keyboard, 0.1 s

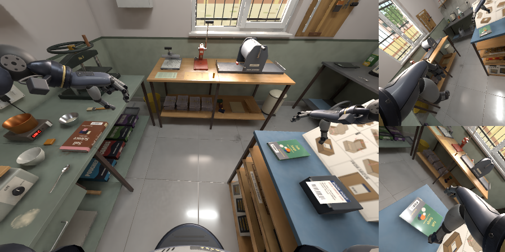R 527 424 383, 0 100 0, -28 0 96, 96, tips 15 -21 118, 21 116 118, 4 116 119, -13 117 116, -28 113 96. L -251 263 373, 20 96 16, -74 26 -62, 36, tips 15 -21 124, 24 -72 126, 6 -72 125, -10 -40 66, -21 -39 60. Base. Head 0 46. Camera 589, 0 72 70, 100 0 0

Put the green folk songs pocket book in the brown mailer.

R> f19 w1 x1 thumb -1 0 0
